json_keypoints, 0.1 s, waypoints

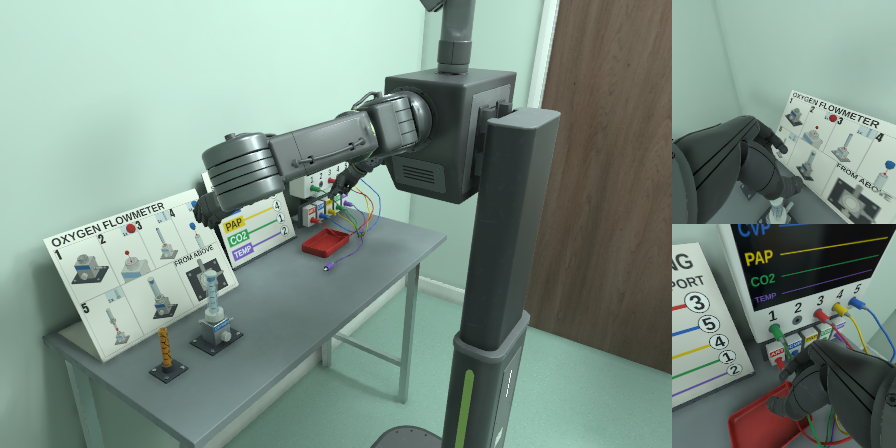R 546 -245 171, 25 58 -78, 71 -66 -26, 14, tips 13 21 105, 13 58 105, 6 37 62, -8 34 55, -18 33 50. L 435 330 311, 58 -27 -77, -42 -91 0, 21, tips 13 -16 104, 13 -63 106, 5 -36 62, -8 -34 55, -18 -33 50. Base. Camera -386 964 736, 55 -73 -40, -80 -61 1
{"right": {"points": [515.9, -314.9, 264.0, 533.6, -234.1, 175.3, 557.8, -256.6, 166.3], "thumb": [12.5, 20.6, 104.6], "index": [12.8, 58.2, 105.4], "middle": [5.6, 36.7, 62.2], "ring": [-8.1, 33.6, 55.1], "little": [-17.8, 32.9, 49.9]}, "left": {"points": [365.3, 362.5, 403.3, 426.2, 311.2, 311.2, 443.5, 348.6, 311.0], "thumb": [12.7, -15.7, 104.2], "index": [12.9, -62.8, 105.6], "middle": [4.8, -36.2, 62.2], "ring": [-8.1, -33.9, 55.5], "little": [-18.0, -32.7, 49.9]}, "base": [0.0, 0.0, 0.000]}

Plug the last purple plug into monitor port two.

{"right": {"points": [487.5, -267.5, 211.8, 477.1, -190.6, 118.7, 510.6, -199.0, 114.5], "thumb": [12.4, 20.6, 104.6], "index": [12.1, 58.9, 105.3], "middle": [5.5, 36.0, 62.5], "ring": [-8.1, 33.6, 55.2], "little": [-17.4, 33.3, 49.3]}, "left": {"points": [365.1, 363.0, 403.7, 425.5, 311.2, 311.5, 443.1, 349.1, 311.2], "thumb": [12.9, -15.0, 104.2], "index": [12.7, -62.9, 104.8], "middle": [4.8, -36.7, 61.8], "ring": [-8.1, -34.2, 55.4], "little": [-17.8, -32.7, 49.6]}, "base": [0.6, 0.0, 0.001]}
